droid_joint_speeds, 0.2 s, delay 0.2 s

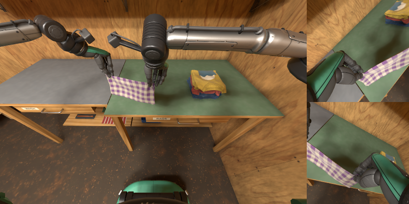R joints 110 26 -92 111 65 -88 100, 486 14 1034, 2 12 -99, 97 -23 -1, 0, tips 14 41 124, 21 51 126, 5 51 125, -13 47 122, -28 49 110. L joints 122 61 -110 102 97 -52 22, 556 203 1032, -5 -13 -99, -93 37 0, 0, tips 15 -41 125, 22 -52 126, 4 -52 125, -13 -47 122, -28 -49 109. Torso joints 242. Base. Head 0 40. Camera 139 0 1293, 68 0 -74, 0 -100 0

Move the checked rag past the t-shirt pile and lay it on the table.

[-0.10, 0.33, -0.15, 0.14, -0.15, 0.39, -0.34, 1.00, 0.000, 0.000, 0.000, 0.000, 0.000, 0.000, 0.000, 0.000, 0.000, 0.000, 0.000, 0.000, 0.000, 0.000, 0.000, -0.01, -0.05, -0.15, 0.31, -0.56, 0.01, 0.91, 0.99, 0.000, 0.000, 0.000, 0.000, 0.000, 0.000, 0.000, 0.000, 0.000, 0.000, 0.000, 0.000, 0.000, 0.000, 0.000, -0.004, 0.000, 0.000, 0.00, 0.00, 0.00]
